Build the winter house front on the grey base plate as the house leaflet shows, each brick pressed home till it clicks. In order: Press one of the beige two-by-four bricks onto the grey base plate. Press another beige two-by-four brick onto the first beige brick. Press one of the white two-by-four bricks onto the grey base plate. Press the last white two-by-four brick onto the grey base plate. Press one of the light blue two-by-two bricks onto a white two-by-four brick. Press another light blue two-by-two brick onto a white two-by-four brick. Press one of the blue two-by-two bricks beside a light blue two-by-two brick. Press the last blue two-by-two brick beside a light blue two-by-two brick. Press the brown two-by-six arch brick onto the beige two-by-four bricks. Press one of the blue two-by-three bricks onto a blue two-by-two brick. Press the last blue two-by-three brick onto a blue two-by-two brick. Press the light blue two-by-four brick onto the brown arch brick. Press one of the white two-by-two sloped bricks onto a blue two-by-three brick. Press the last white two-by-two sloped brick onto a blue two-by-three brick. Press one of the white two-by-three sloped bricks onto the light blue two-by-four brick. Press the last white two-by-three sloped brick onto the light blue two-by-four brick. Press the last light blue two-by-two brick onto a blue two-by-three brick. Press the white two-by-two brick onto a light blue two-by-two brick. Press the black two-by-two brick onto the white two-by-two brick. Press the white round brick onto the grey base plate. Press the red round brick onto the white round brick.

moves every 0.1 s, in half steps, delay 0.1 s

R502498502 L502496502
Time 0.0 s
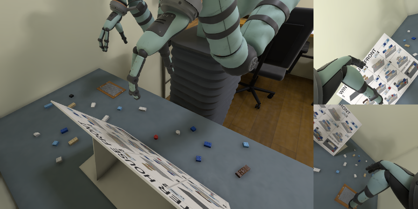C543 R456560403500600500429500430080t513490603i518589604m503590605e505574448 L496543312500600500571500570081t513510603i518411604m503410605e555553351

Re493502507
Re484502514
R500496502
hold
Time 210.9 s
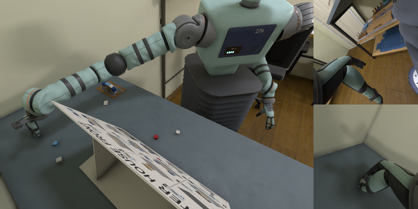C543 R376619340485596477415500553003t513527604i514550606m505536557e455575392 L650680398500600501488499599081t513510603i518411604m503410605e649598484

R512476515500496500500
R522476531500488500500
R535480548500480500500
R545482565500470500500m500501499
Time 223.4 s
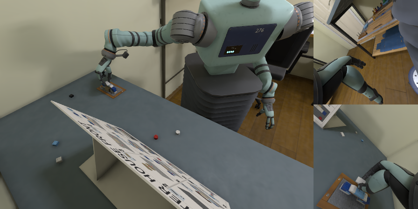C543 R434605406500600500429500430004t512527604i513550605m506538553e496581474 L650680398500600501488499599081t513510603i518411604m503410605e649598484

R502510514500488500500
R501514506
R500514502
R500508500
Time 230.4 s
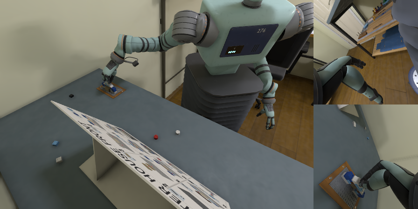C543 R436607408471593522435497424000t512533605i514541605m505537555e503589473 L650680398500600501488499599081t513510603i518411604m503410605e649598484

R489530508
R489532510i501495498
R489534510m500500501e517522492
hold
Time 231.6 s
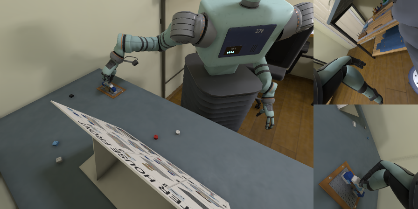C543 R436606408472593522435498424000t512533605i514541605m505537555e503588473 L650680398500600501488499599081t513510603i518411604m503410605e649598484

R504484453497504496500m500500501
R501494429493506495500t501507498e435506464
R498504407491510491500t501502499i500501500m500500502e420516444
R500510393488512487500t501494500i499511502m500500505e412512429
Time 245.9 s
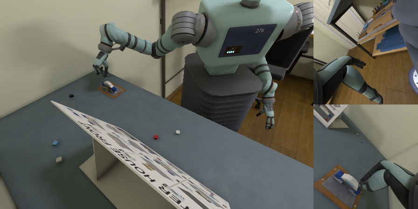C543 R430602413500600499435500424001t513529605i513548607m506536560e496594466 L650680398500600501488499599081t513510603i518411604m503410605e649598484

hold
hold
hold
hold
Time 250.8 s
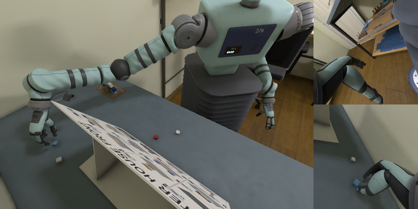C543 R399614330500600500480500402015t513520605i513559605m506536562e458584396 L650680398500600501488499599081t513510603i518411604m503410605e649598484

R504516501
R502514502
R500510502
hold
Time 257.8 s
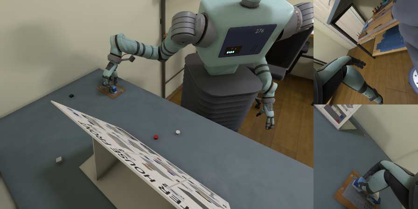C543 R441611405500600500435500424002t513529604i513551605m506538553e504600465 L650680398500600501488499599081t513510603i518411604m503410605e649598484

R500510498t506535480m500500499e507514489
R500512498
R500512498
R500512498
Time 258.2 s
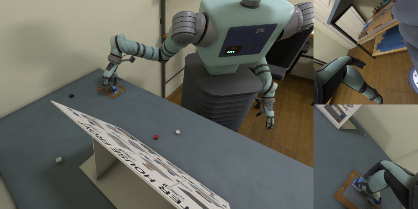C543 R441612405500600500435500424002t513529604i513551605m506538553e505601464 L650680398500600501488499599081t513510603i518411604m503410605e649598484

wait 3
R500506498
R500500498t504527487i505473486
R500500498t501510497i502490497
R500500498t500499500i500501500
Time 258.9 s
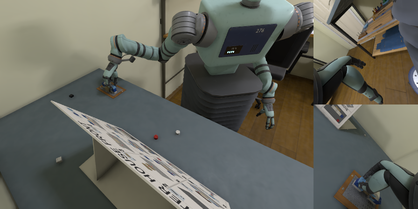C543 R441612405500600500435500424002t513529604i513551605m506538553e505601464 L650680398500600501488499599081t513510603i518411604m503410605e649598484

hold
Rt500499500i499502500
Rt500499500i500502500
Rt500498500i500502500
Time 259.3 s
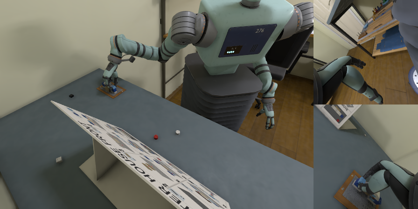C543 R441612404500600500435500424006t513527604i513553605m506538553e505601464 L650680398500600501488499599081t513510603i518411604m503410605e649598484

Rt500498499
R500494498t500498500i500502500
R499482496t501495500i500503500m500499504
R499470490m500498506
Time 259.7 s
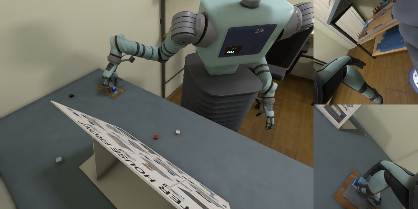C543 R440611404500600500435500424009t512524604i513555605m506537553e504601464 L650680398500600501488499599081t513510603i518411604m503410605e649598484

R492464471502494502500t500496500i500502500m499499507
R483468446503484504500m499500505e437484484
R475480423503476504500i500501500m500501504e426498462
R471492405503468506500m500500502e420502444
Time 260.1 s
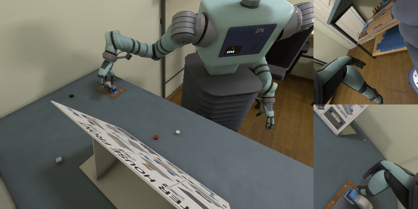C543 R438605396498600501442500419014t513520604i513558605m505536560e495596463 L650680398500600501488499599081t513510603i518411604m503410605e649598484

R468496395503462510500m500500502e420502432
R465496392503458510500e423500422
R467496391503456510500e430500415
R467498391502454512500e439498409
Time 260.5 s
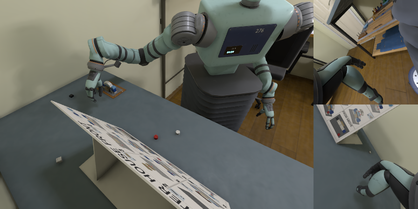C543 R430605373492600503468501405014t513520604i513559605m505536562e477596449 L650680398500600501488499599081t513510603i518411604m503410605e649598484

R467498391502454514500e447496406
R467496393500454512500e452492402
R467496393500452512500e460488398
R467496393498454512500e466482396
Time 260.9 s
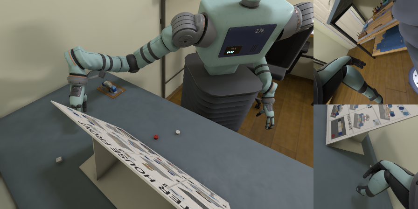C543 R423605349484599500503501400015t513520604i513559605m505536562e465594428 L650680398500600501488499599081t513510603i518411604m503410605e649598484

R468496395496458513500e474478395
R468498399495460511500e482474394
R472498409497466508500e488470399
R475504421497474508500
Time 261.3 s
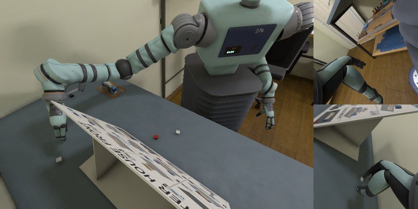C543 R416605326478597492534500406015t513520604i513559605m505536562e459588404 L650680398500600501488499599081t513510603i518411604m503410605e649598484

R482518442497480506500
R491528463497486505500
R497530480
R499524494
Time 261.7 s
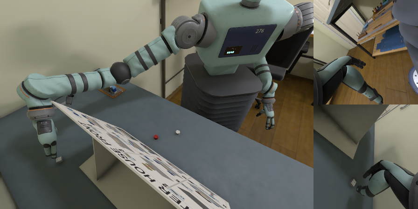C543 R412610314476596488546500411015t513520604i513559605m505536562e459584389 L650680398500600501488499599081t513510603i518411604m503410605e649598484

R500510500
R502500502
R502496502
hold
hold
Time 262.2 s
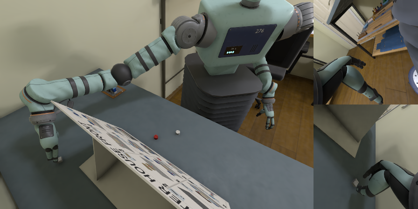C543 R412613313476596488546500411015t513520604i513559605m505536562e460585387 L650680398500600501488499599081t513510603i518411604m503410605e649598484

hold
hold
hold
R503494504
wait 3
R504508501500502500500
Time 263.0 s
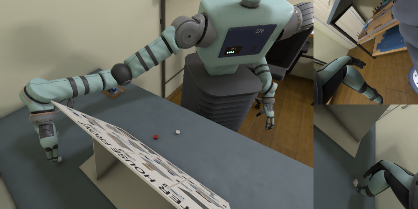C543 R412613313476596488546500411015t513520604i513559605m505536562e460585388 L650680398500600501488499599081t513510603i518411604m503410605e649598484

R506520501500504500500
R502522502
R498518500
R498512500
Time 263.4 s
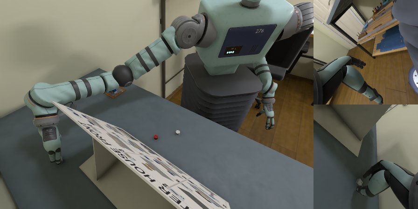C543 R412617313476596488544500410015t513520604i513559605m505536562e461587388 L650680398500600501488499599081t513510603i518411604m503410605e649598484

R498508500
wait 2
Rt500502500i500498500
Rt500504500i500496500
hold
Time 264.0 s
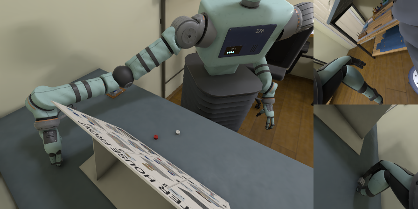C543 R412619313475596488544500410014t513520604i513558605m505536562e461587387 L650680398500600501488499599081t513510603i518411604m503410605e649598484

Rt500503500i500496500
Rt500503500i500496500
Ri500496500
Rt500503500i500496500
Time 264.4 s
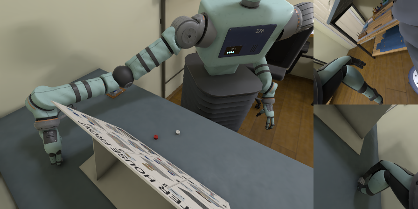C543 R412619313475596488544500410008t513524604i513554605m505536562e461587387 L650680398500600501488499599081t513510603i518411604m503410605e649598484

Rt500503500i500496500
Rt500501500i500498499
Rt500505499i501494498m500501499
Rt501510497i502489496m500500497
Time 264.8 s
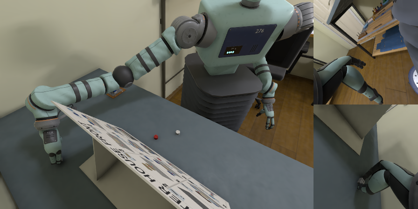C543 R412619313475596488544500410005t513525604i513551605m505536562e461587387 L650680398500600501488499599081t513510603i518411604m503410605e649598484

Rt501513496i502488496
Rt501513496i502488496m500500497
Rm500500497
hold
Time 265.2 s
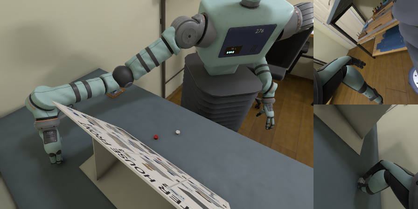C543 R412619313475596488544500410004t513527604i514550605m505537559e461587387 L650680398500600501488499599081t513510603i518411604m503410605e649598484

Rm500500497
hold
R503494504
R505486509500502500500m500500498
R508476517500504500500
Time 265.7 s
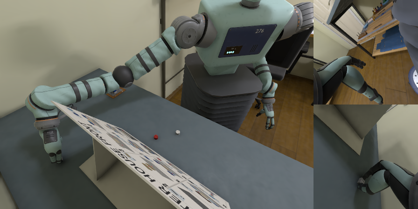C543 R412619313475596488544500410004t513527604i514550605m505537556e461587387 L650680398500600501488499599081t513510603i518411604m503410605e649598484

R513474537498510500500
R520478556498516500500t502513496m500501498
R526480575500524500500e512534585
R532482590500532500500e519536598
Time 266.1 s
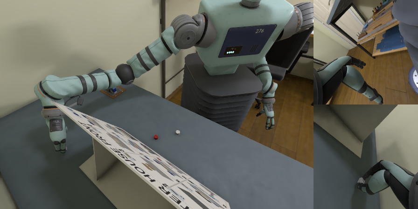C543 R415614323474596490535500406004t513527604i514550605m505537553e461591398 L650680398500600501488499599081t513510603i518411604m503410605e649598484

R536484602500538498500e527532607
R539484608500542498500e533526609
R539482610502544500500e538518604
R539482610502546498500e543512597
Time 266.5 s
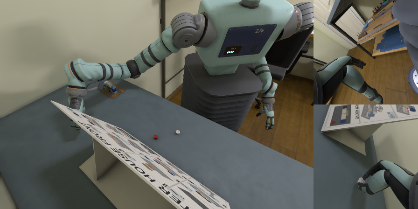C543 R422611345472596498506500400004t513527604i514550605m505538553e466598421 L650680398500600501488499599081t513510603i518411604m503410605e649598484

R537482608500548498500e547508593
R537484608500548500500e550502588
R537484608502546498500e554498584
R536482604502544498500e557494575
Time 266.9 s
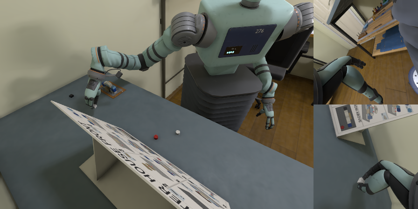C543 R430608370473596508471499404004t513527604i514550605m505538553e477600442 L650680398500600501488499599081t513510603i518411604m503410605e649598484

R534484598502540500500
R530486591500534500500
R529488579500528498500
R526492569502524498500e548490540
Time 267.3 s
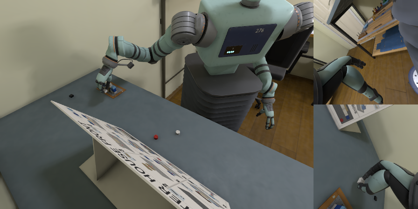C543 R436605391476596514445499416004t513527604i514550605m505538553e489598457 L650680398500600501488499599081t513510603i518411604m503410605e649598484

R520498556502518500500e546500526
R514506543502514500500e543506516
R510514527
R506516513
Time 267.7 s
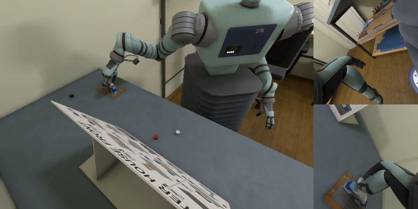C543 R440605403478596518435500424004t513527604i514550605m505538553e500598464 L650680398500600501488499599081t513510603i518411604m503410605e649598484

R503514504
R500508500500502500500
R500504500
hold
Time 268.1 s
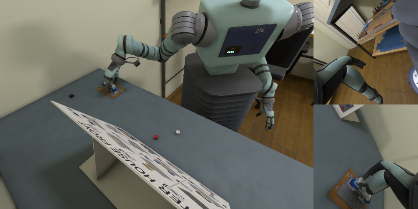C543 R441609404479596518435500424004t513527604i514550605m505538553e504600464 L650680398500600501488499599081t513510603i518411604m503410605e649598484

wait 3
R502498500
R502498502
R503498504
R505498503
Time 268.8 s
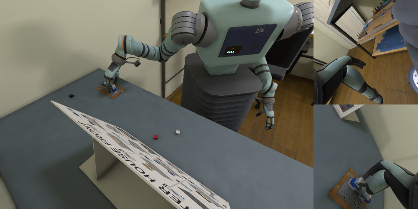C543 R441609404479596518434500424004t513527604i514550605m505538553e504600464 L650680398500600501488499599081t513510603i518411604m503410605e649598484

hold
R502498502
R503498504
hold
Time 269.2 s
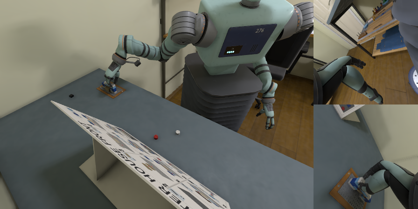C543 R441609404479596518435500424004t513528604i514551605m505538553e505600464 L650680398500600501488499599081t513510603i518411604m503410605e649598484

Rt503511496
hold
hold
R500498498t503520492i504477490m500500501
R499500496t505531484i507467481
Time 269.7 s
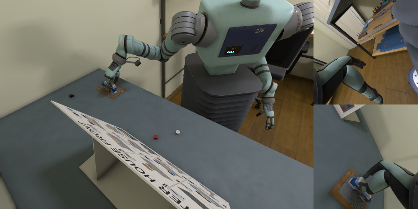C543 R441608405479596518435500424004t514528604i514551605m505538553e505600465 L650680398500600501488499599081t513510603i518411604m503410605e649598484

R499502496t505533481i508465478
R500506498t505534481
R500508500m500500499
R500512500
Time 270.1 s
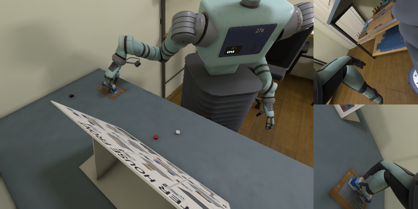C543 R441609404478596518435500424002t513529603i513550605m505538553e505601464 L650680398500600501488499599081t513510603i518411604m503410605e649598484

hold
R498512500500500498500
hold
hold
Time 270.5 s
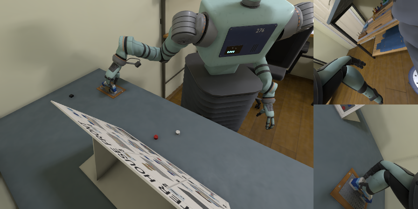C543 R441610404478596518435499424002t512529603i513550605m505538553e506601464 L650680398500600501488499599081t513510603i518411604m503410605e649598484

hold
R498504500
R498498500t506527487i506472485
Rt502510497i502490497
R500500500t499500500i500501500
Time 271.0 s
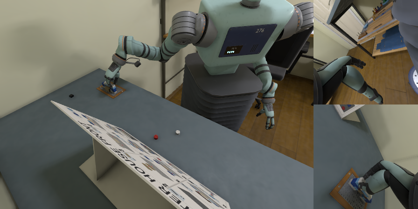C543 R441609404479596518435500424003t513528604i513550605m505538553e505600464 L650680398500600501488499599081t513510603i518411604m503410605e649598484

Rt499499500i500501500
Rt499499500i499501500
Rt500498500i500502500
Rt500497499i500503499
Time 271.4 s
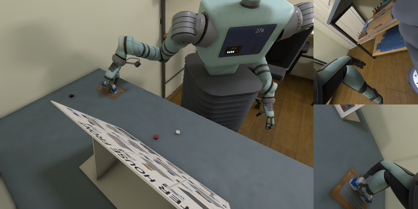C543 R441610404479596518435500424006t512526604i513553605m505538552e505600464 L650680398500600501488499599081t513510603i518411604m503410605e649598484

hold
R500494498t500497500i500502500m500500502
R500480498t501496501i500504501m500499505
R494464499m500498506e473478510
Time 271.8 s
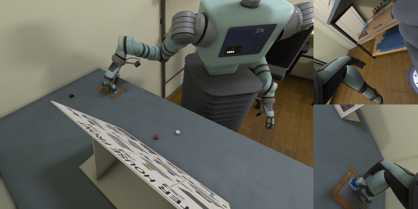C543 R441609404479596518435500424011t512523603i513556605m505537553e505600464 L650680398500600501488499599081t513510603i518411604m503410605e649598484

R478452499498498498500m500499506e455466510
R455450498497496496500m500499503e441458508
R423468496495492493500m500500502e432468491
R395486496490488489500m500500502e429482471
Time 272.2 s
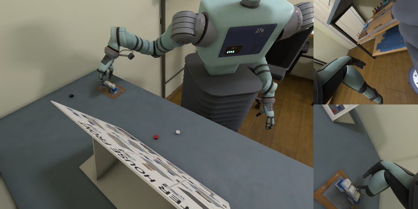C543 R433600404481597516436500423014t513520604i513559606m505536560e495593466 L650680398500600501488499599081t513510603i518411604m503410605e649598484

R380496496488486487500e423486456
R374498495488486487500e418480447
R374498495488486487500m500501501e417474439
R380498496490486487500e418464430
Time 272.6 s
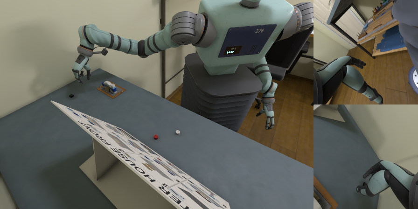C543 R407599402492599506445501417014t513520604i513559606m505536561e478588457 L650680398500600501488499599081t513510603i518411604m503410605e649598484

R397512496492488489500m500501501e430468427
R421528497495492493500
R453544498498496498500
R480550501
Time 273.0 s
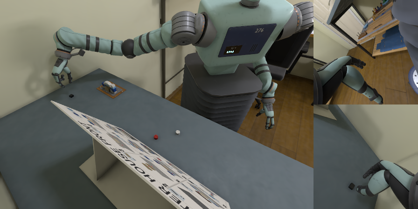C543 R387604400501600500452500412015t513520604i513559606m505537562e463580442 L650680398500600501488499599081t513510603i518411604m503410605e649598484

R494542501500500502500
R500528500
R502514500
hold
